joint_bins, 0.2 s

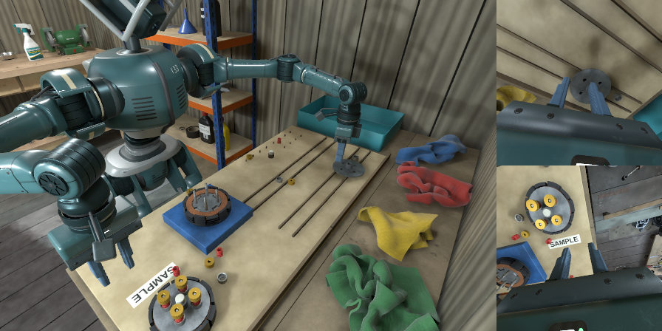R joints 95 64 -85 96 -87 100 -147, 463 -354 164, -1 -1 -100, 0 -100 1, 34. L joints 89 49 -90 71 90 -88 38, 555 356 90, 0 0 -100, -28 96 0, 37. Torso joints 354. Base. Camera 822 -421 567, -54 63 -56, 76 65 -1

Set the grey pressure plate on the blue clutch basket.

128 128 128 128 128 128 128 78 121 122 130 96 127 133 104 86 128 128 128 128
